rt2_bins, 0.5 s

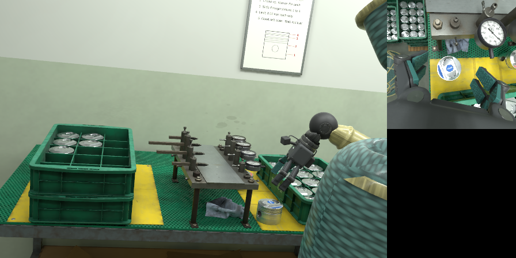R 489 -494 912, 43 22 -87, 46 -89 1, 101. Camera -37 742 1368, 57 -79 -23, -79 -60 11

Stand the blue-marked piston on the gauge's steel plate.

0 130 128 109 128 132 131 26
